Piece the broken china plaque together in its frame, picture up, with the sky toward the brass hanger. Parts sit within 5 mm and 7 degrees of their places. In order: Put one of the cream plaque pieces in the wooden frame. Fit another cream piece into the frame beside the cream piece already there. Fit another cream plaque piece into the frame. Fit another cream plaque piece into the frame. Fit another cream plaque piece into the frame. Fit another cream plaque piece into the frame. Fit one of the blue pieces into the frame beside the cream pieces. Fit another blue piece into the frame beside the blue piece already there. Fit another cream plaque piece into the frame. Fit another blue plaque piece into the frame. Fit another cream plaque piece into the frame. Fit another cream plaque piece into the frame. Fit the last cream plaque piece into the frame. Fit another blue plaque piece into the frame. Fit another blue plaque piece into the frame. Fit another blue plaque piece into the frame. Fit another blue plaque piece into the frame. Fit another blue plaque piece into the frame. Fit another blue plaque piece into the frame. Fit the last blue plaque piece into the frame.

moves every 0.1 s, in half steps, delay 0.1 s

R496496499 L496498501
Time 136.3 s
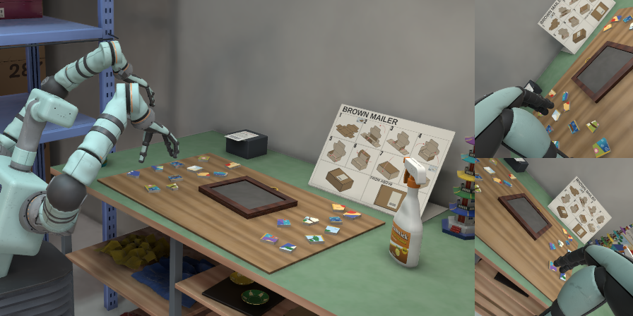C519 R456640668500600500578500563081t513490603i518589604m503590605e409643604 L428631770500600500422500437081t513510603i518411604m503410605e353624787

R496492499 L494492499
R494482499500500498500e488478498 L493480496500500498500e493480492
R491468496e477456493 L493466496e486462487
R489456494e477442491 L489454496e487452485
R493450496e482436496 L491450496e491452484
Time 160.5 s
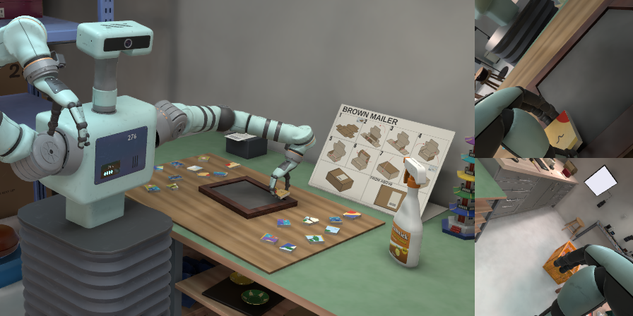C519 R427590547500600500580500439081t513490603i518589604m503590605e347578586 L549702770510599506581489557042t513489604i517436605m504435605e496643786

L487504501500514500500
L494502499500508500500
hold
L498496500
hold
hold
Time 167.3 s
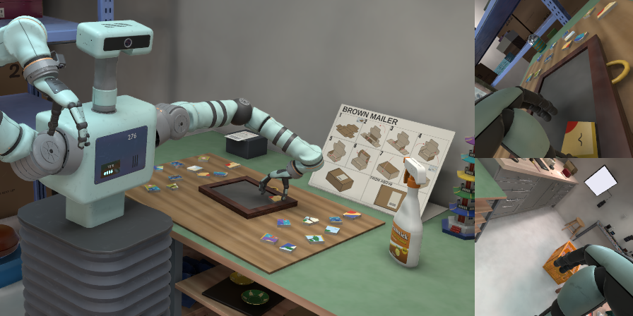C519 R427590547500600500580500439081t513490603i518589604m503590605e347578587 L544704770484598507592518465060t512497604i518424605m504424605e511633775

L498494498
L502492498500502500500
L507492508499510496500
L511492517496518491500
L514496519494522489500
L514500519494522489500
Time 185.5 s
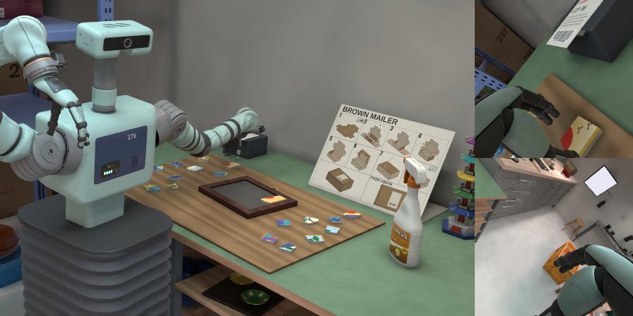C519 R427590547500600500580499439081t513490603i518589604m503590605e347578587 L508703864500600500566499425048t513491604i518431605m503431605e479665786

L498508502502480500500
L498508500502488500500
L498502500500494500500
hold
L500496498
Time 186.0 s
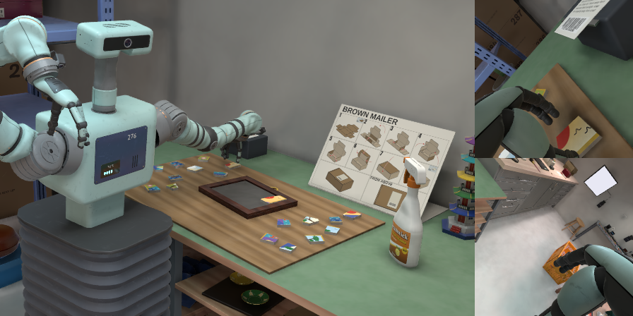C519 R427590547500600500580499439081t513490603i518589604m503590605e347578587 L508705864500600500574500433048t513491604i518431605m503431605e482662786

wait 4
L498494498
hold
hold
hold
L500512500
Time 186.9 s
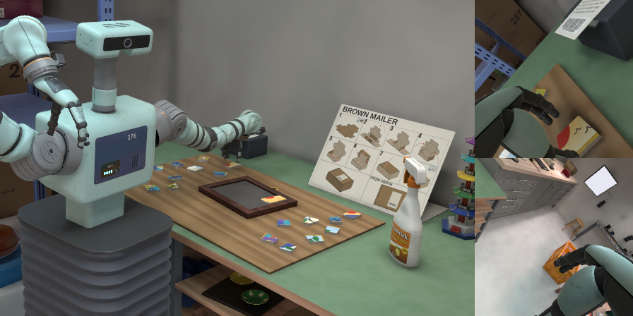C519 R427590547500600500580499439081t513490603i518589604m503590605e347578587 L508705864500600500574500433048t513491604i518431605m503431605e482662786

L502524500
L502524498
L500520498t500496500i500503500m500503500
L498512500t500494500i500508500m500508500
L498504500i500510500m500510500
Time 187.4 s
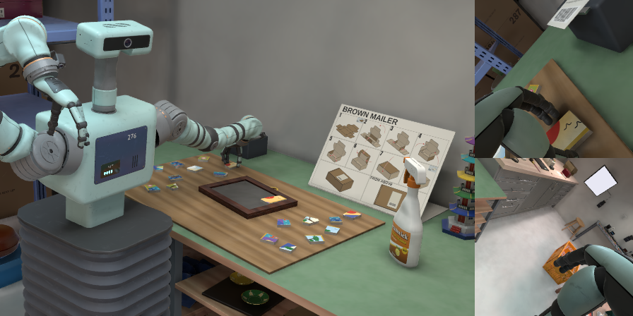C519 R427590547500600500580499439081t513490603i518589604m503590605e347578587 L508710864500600500574500433047t513490604i518431605m503431605e483662786

Lt500495500i500505500m500505500
L500496498t500499500i499500500m501500500
Lt500495500i500501500m500500499
Lt501491499i500505499m500502499
Lt501488498i500507499m500504499
L498486498t501490498
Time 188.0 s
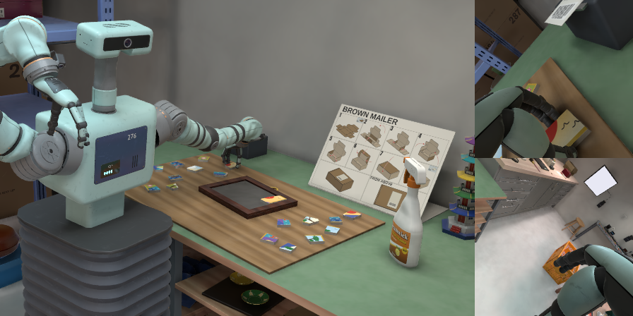C519 R427590547500600500580500439081t513490603i518589604m503590605e347578587 L508711864500600500574500433036t513485604i518437605m503437605e484661786

L498476498500502500500t500489498i500508499m500506499
L501476494500508500500
L502480490500516500500m500505499
L505484485500524500500e465536493
L507486479500532500500
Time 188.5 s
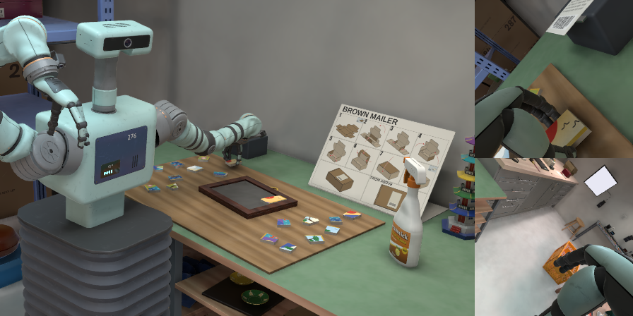C519 R427590547500600500580500439081t513490603i518589604m503590605e347578587 L509707862500600500566500424035t513486604i518438606m503437605e478667785

L507488477500536500500
L507488477500536500500
L507490477500538500500
L507490477500538500500
L507492477498538500500
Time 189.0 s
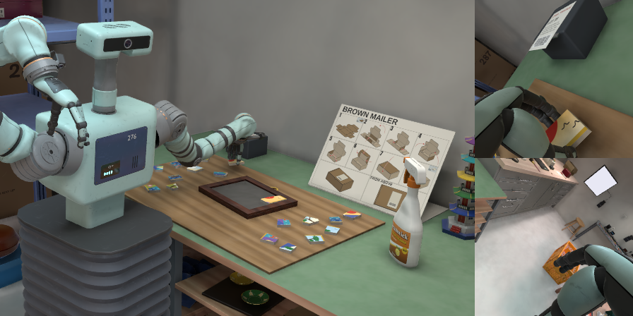C519 R427590547500600500580500439081t513490603i518589604m503590605e347578587 L511704856500600501535501406035t513486604i518438606m503437605e467676782

L509492477498538500500
L509492477500536500500
L509492477500536498500
L507492479498538500500e459500501
L507494479498538500500e461496502
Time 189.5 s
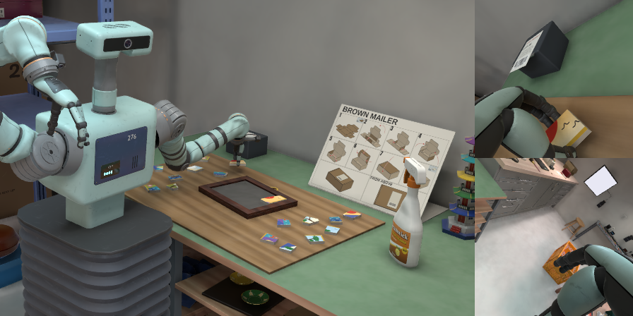C519 R427590547500600500580500439081t513490603i518589604m503590605e347578587 L514703850500600500499500400035t513486604i518438606m503437605e457679781

L507494477500536500500e465498501
L507494477500538500500
L509494477498538500500
L509494477498536500500
L508494479500538498500
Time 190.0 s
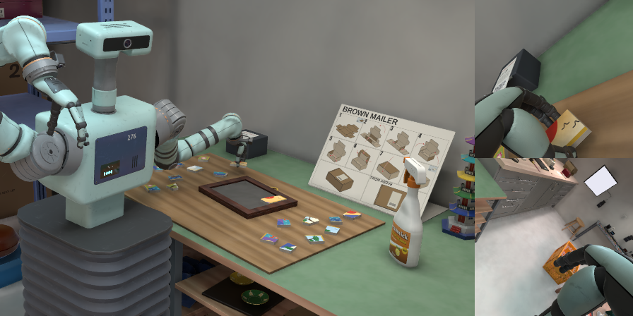C519 R427590547500600500580499439081t513490603i518589604m503590605e347578587 L516702844500600500464500407035t513486604i518438606m503437605e449678781

L508494479500538498500
L507494477498536500500
L509494477498538500500
L509494477500538500500
L509494477500538500500
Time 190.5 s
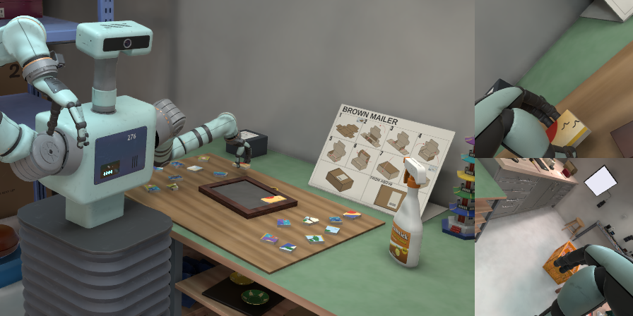C519 R427590547500600500580499439081t513490603i518589604m503590605e347578587 L518702838500600500435500424035t513486604i518438606m503437605e444676782

L509496477500538500500
L509496477498536500500
L507494477498536500500
L507494479500538500500
L508496479500538500500e503498503
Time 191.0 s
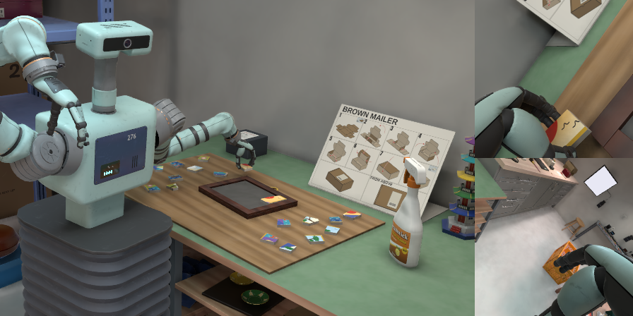C519 R427590547500600500580499439081t513490603i518589604m503590605e347578587 L520701832500600500412500452035t513486604i518438606m503437605e440674783

L509496477498538500500
L509494477498538500500
L509494477500536500500
L509496477500536500500t502489498
L509496477500538500500
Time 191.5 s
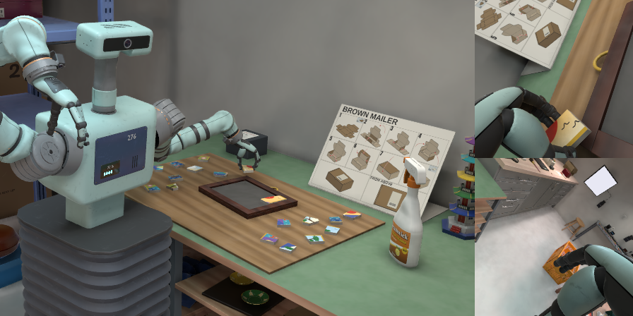C519 R427590547500600500580499439081t513490603i518589604m503590605e347578587 L523701826500600500401500486035t513486604i518438606m503437605e441672784

L509496477500538500500
L509496477500538500500
L509496477500538500500e522498505
L509496477500538500500e522496505
L509496477498536500500e521492508
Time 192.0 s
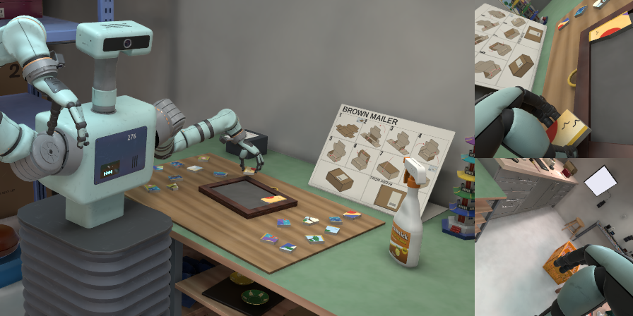C519 R427590547500600500580499439081t513490603i518589604m503590605e347578587 L525700820500600500403500523035t514486604i518438606m503438605e445671786

L509496477500536500500t500488498
L509496477500538500500
L509496477500538502500
L509496477500536502500
L509496477500536500500
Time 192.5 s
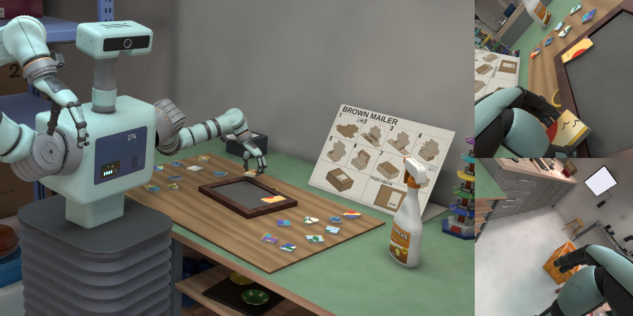C519 R427590547500600500580499439081t513490603i518589604m503590605e347578587 L528700814500600500417500556035t514486604i518438606m503438605e451668789

L509496477500538500500
L509496477502538502500
L509496477502538502500
L507496475502538500500
L507496475502536500500t499489498
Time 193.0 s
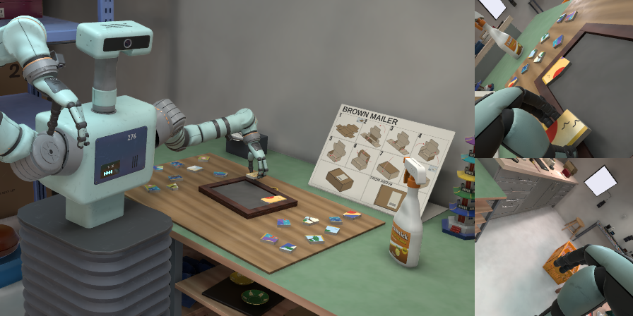C519 R427590547500600500580499439081t513490603i518589604m503590605e347578587 L530700807499600501446498584035t514486604i518438606m503438605e459663791

L509496477502536502500
L509498477502538502500e531490500
L509498477504538501500e529494498
L509496477504536501500e527492500
L507496477504536501500
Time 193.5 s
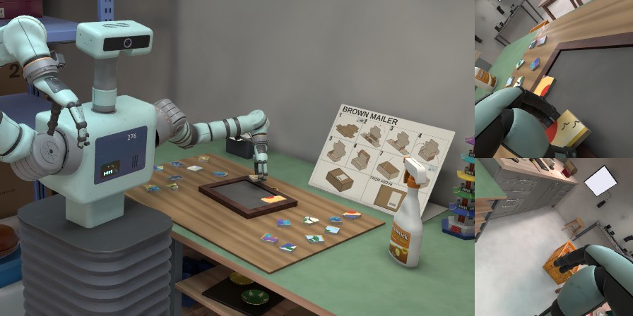C519 R427590547500600500580499439081t513490603i518589604m503590605e347578587 L533700801499600505479495598036t512486604i518438606m503438605e467661791

L507496475504538501500
L507496475502538500500
L507498477502536500500
L507498477504536501500
L507498477504538499500
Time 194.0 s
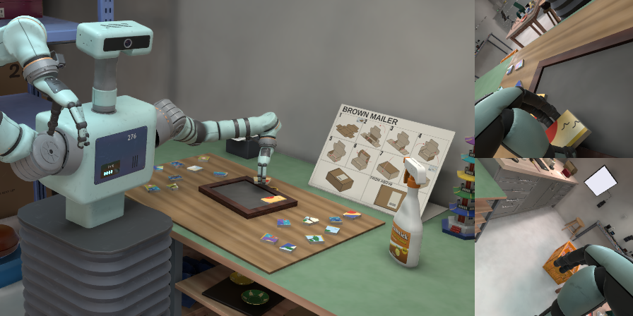C519 R427590547500600500580499439081t513490603i518589604m503590605e347578587 L535700795501600507511493599036t512486604i518438606m503438605e472658791

L507496477502538498500
L507498477502536498500t501488498
L509498477502536498500e520484500
L507498477502538498500e520478502
L507498479502538498500e522480501
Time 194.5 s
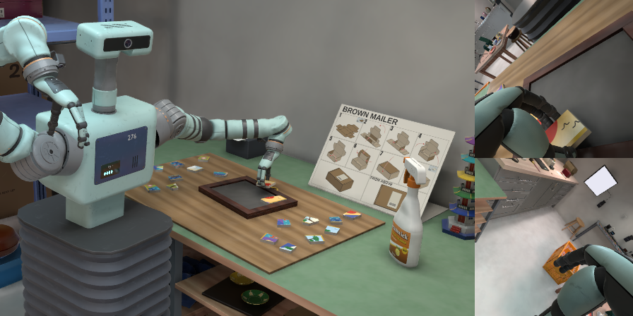C519 R427590547500600500580500439081t513490603i518589604m503590605e347578587 L537701788505599510549489586035t512486604i518438606m503438605e479654791

L507500479502536498500e520480500
L507500477500536500500e521480498
L507500479500534500500e519486496
L506502483500530498500e515496495
L503504486500524498500e511498496
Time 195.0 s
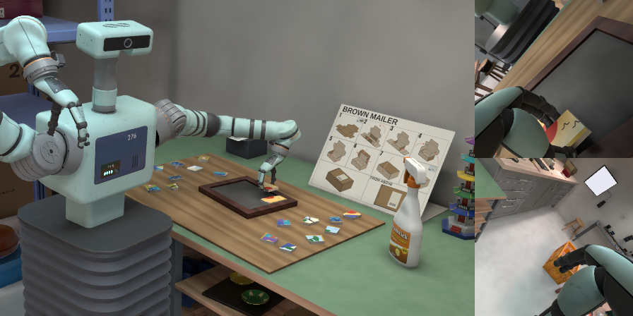C519 R427590547500600500580500439081t513490603i518589604m503590605e347578587 L540702783509599508573488567035t512486604i518438606m503438605e483650790

L502504490500516500500e509494498
Le504496499
Lt502488498i499507498
L498496500
hold
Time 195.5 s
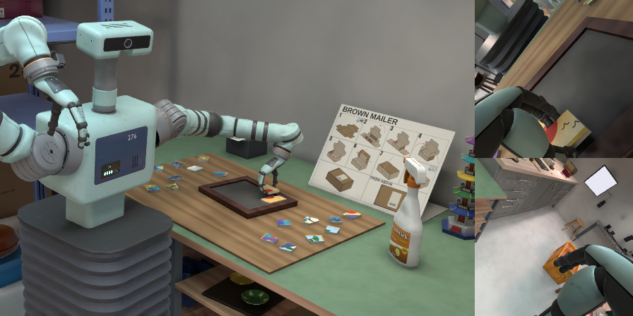C519 R427590547500600500580500439081t513490603i518589604m503590605e347578587 L540703782510599507579488560035t513486604i518438605m503438605e485650790

hold
hold
L498504500498504498500
L498510500497506497500
L498512500498504498500
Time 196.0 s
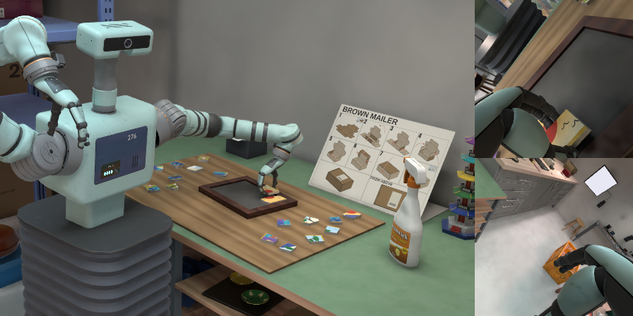C519 R427590547500600500580500439081t513490603i518589604m503590605e347578587 L540705781511599506580488558035t513486604i517438605m503438605e485651789

L498510500
L500504498
L500500498t500488499
L500498500
L500498500t500491499i500505499m500503499
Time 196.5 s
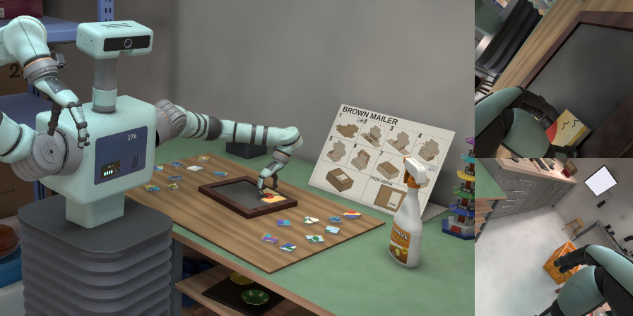C519 R427590547500600500580500439081t513490603i518589604m503590605e347578587 L541707781511599506581487558036t513486605i517438605m503438605e485653789

Lt500497500i500502500m500501500
Lt500500499i500499500m500499500
Lt500501499i500499500m500499500
Lt500502500i500498500m500498500
Lt500502500i500498500m500497500
Lt500502500i500498500m500498500
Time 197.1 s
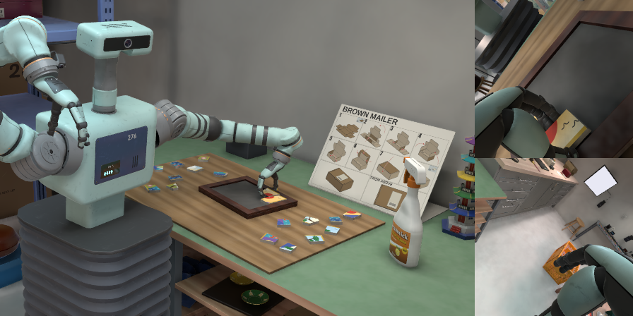C519 R427590547500600500580500439081t513490603i518589604m503590605e347578587 L541707781511599506581487558039t513488604i518436605m503436605e485653789

Lt500501500i500498500m500498500
L500496500t500499500i500498500
L503496503t500499500
L505496503
L505496503
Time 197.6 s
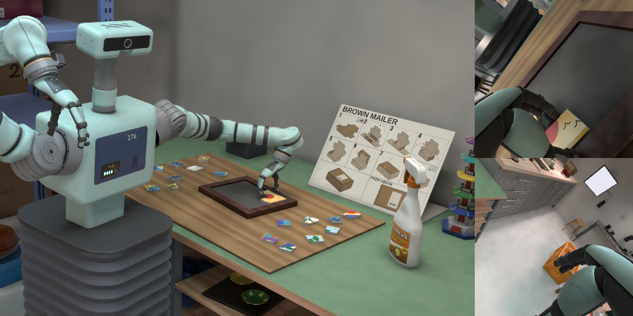C519 R427590547500600500580500439081t513490603i518589604m503590605e347578587 L542707782511599506581487558043t513489604i518433605m503433605e486653788

hold
L500496500
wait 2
L498496498
L497494497m501500499
L497490497
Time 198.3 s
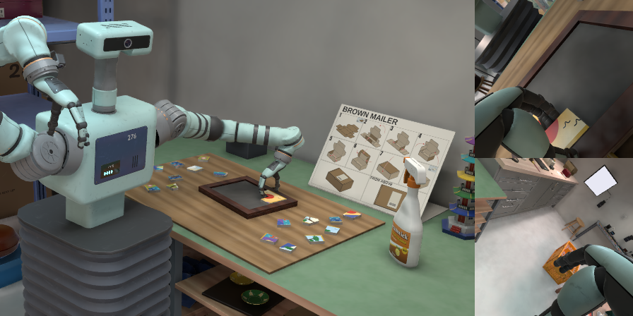C519 R427590547500600500580500439081t513490603i518589604m503590605e347578587 L542707782511599506581487558043t513489604i518433605m503433605e487653788

L498484500
L498480500m500500501
L500478498500496500500t500503500i500497500m500497500
L505480495500490500500t500509500i500491500m500492500
L512484492500482500500i500491500m500491500
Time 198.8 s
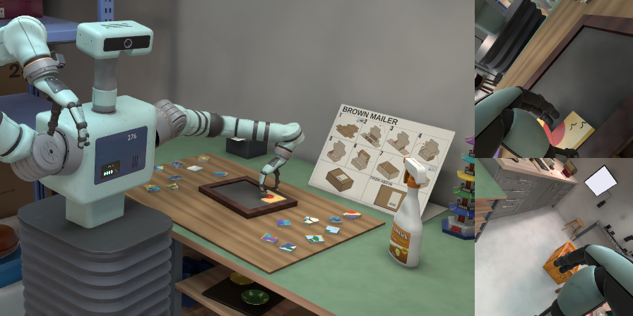C519 R427590547500600500580500439081t513490603i518589604m503590605e347578587 L542703782511599506579487560046t513490604i518431605m504431605e487650789

L518486492500474500500
L522488490498466502500
L523492489498464502500
L525492489498464502500
L525492489498462502500
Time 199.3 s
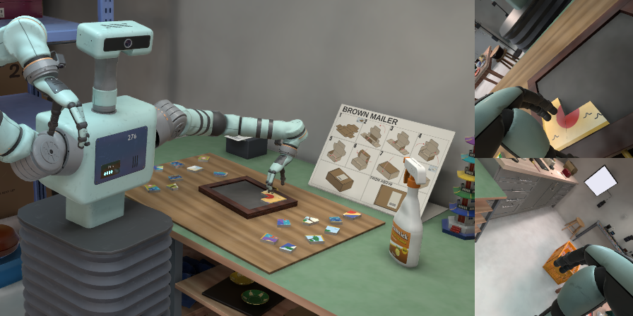C519 R427590547500600500580500439081t513490603i518589604m503590605e347578587 L549700779507599508556489582061t513497604i518424605m504423605e490648788

L525492489498462502500
L525494489498462502500e506510493
L525494489496464501500e504512493
L525494489496464501500e506512493
L523494489496464501500e501508496
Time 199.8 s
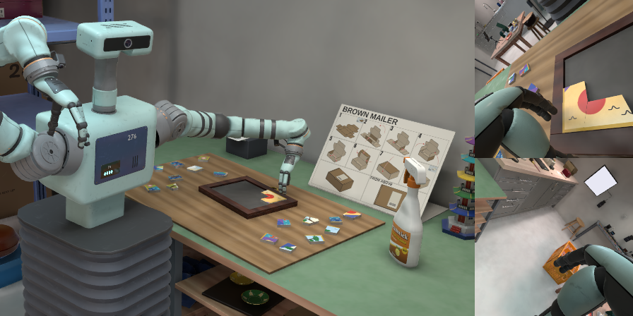C519 R427590547500600500580500439081t513490603i518589604m503590605e347578587 L556699776502600507524493597061t513497604i518424605m504423605e493650786

L523496489494462501500
L523496489494462501500
L525496489496464499500
L525496489496464499500
L523496489496464499500
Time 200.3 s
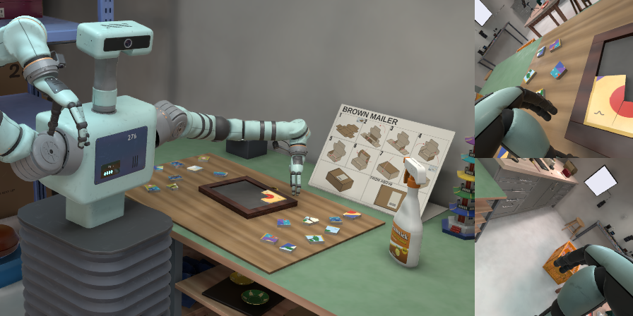C519 R427590547500600500580500439081t513490603i518589604m503590605e347578587 L563699772499600502488498599061t513497604i518424605m504423605e492652785

L523496489497462497500
L523496489497462497500
L523496489498464500500
L525496489500462500500
L525496489500462498500
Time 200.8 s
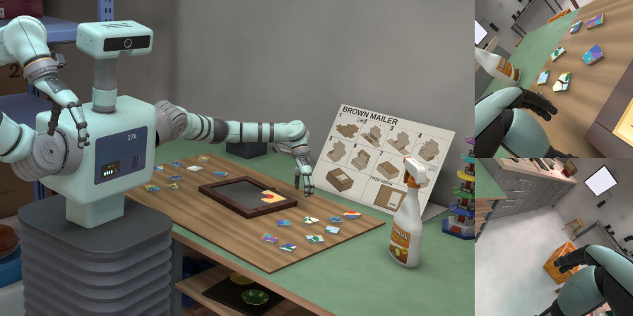C519 R427590547500600500580500439081t513490603i518589604m503590605e347578587 L570699769499600500457500590061t513497604i518424605m504423605e491654786

L523496489498464498500
L523498489498464498500
L523498489500462500500
L523498489500462500500
L525498487500464498500
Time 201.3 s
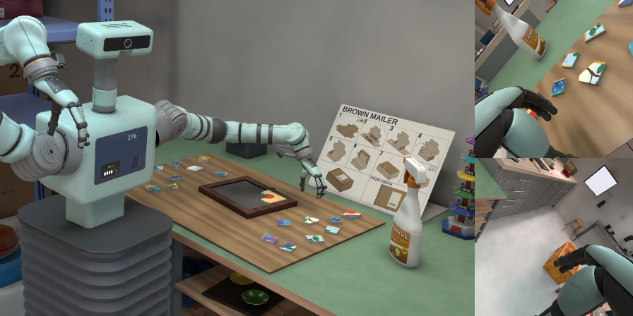C519 R427590547500600500580500439081t513490603i518589604m503590605e347578587 L577699766499600500425500566061t513497604i518424605m504423605e490654786

L525496489500464498500
L523496489500462500500
L523498489500462500500
L525498489500462498500
L523498487500462498500
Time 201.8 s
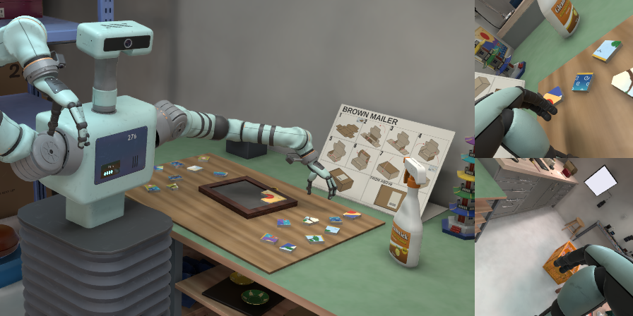C519 R427590547500600500580500439081t513490603i518589604m503590605e347578587 L584700763500600500408500539061t513497604i518424605m504423605e492651786

L523496487500464500500
L525498489500464500500
L525498489500462498500
L523498489500462498500
L523498489500462500500
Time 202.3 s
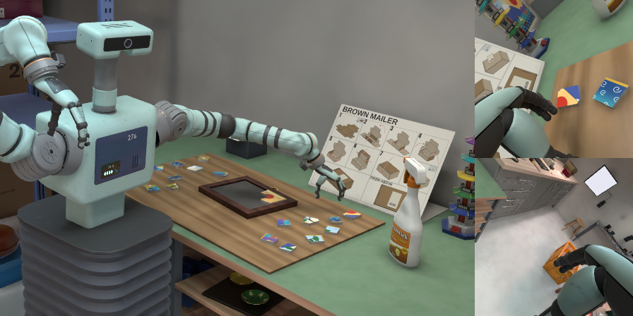C519 R427590547500600500580500439081t513490603i518589604m503590605e347578587 L592700759500600500400500500061t513497604i518424605m504423605e499648783

L525498489500462500500
L525498489500462500500
L523500489500462500500
L523500489500462498500
L523498489500464498500
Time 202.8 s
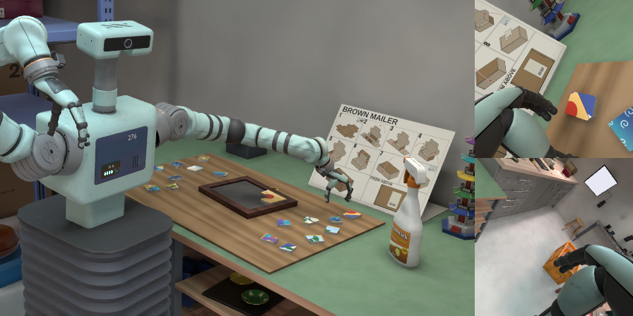C519 R427590547500600500580500439081t513490603i518589604m503590605e347578587 L599701756500600500407500464061t513497604i518424605m504423605e508652774

L523500489500464500500
L523500489500462500500
L523500489500462498500
L523502489500464498500
L521504490500466500500
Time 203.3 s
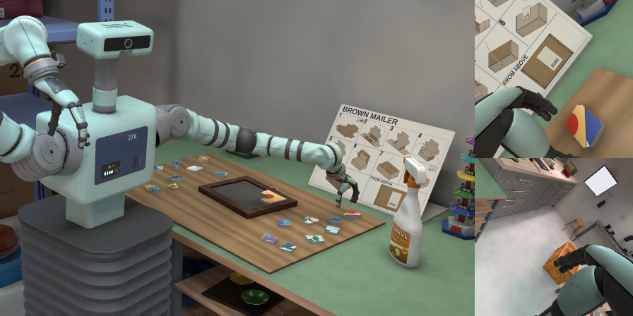C519 R427590547500600500580500439081t513490603i518589604m503590605e347578587 L606702753500600500423500436061t513497604i518424605m504423605e515655764

L519504490500470500500
L514504493500478498500
L507504495502486498500
L502502498
L498498500500498500500
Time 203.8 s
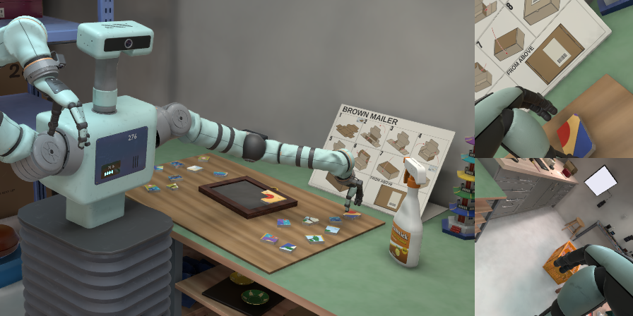C519 R427590547500600500580500439081t513490603i518589604m503590605e347578587 L610704751500600500438500421061t513497604i518424605m504423605e522657752

L498496502
hold
L498500502
L500510500
L502522500
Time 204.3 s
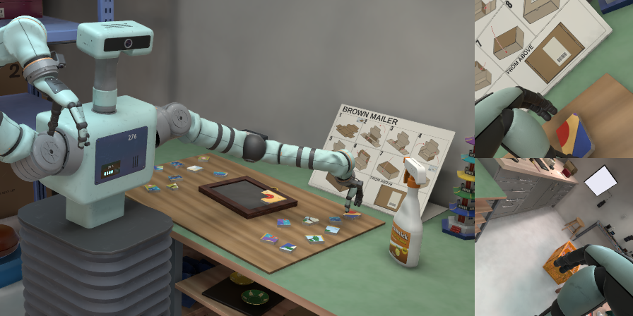C519 R427590547500600500580500439081t513490603i518589604m503590605e347578587 L610705751500600500439500421061t513497604i518424605m504423605e523657751

L500526500
L498522502t500495500i500503500m500503500
L498512502t500493500i500509500m500508500
L498504500i500507500m500511500
Lt500494500i500505500m500505500
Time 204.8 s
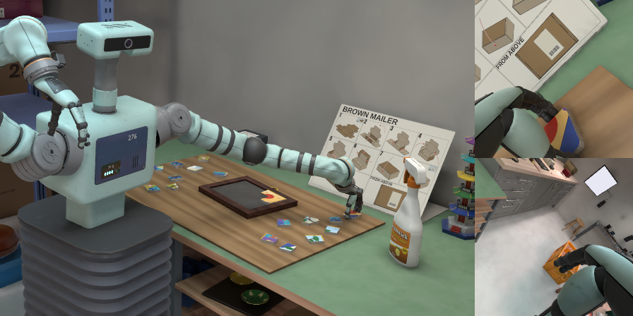C519 R427590547500600500580500439081t513490603i518589604m503590605e347578587 L611711751500600500439500421051t513493604i518430605m504429605e523659748

Lt500497500i500501500m500499500
Lt500493500i500503500m500500499
Lt500488500i500506500m500502500
Li500507500m500504500
Lt500488499i500508499
L495498503m500505499
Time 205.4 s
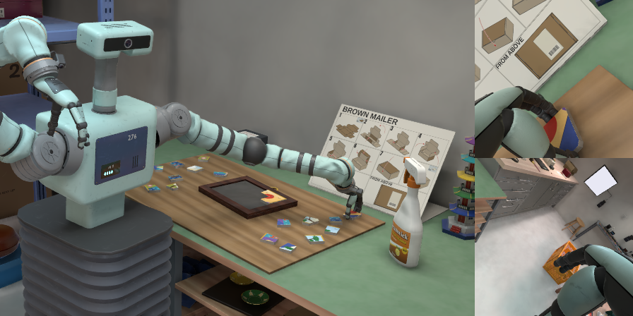C519 R427590547500600500580500439081t513490603i518589604m503590605e347578587 L611711751500600500439500421049t513491605i518430605m504429605e523659748

Lt501489499
Li500508500
hold
hold
L498486502500502500500
L496474501500504500500
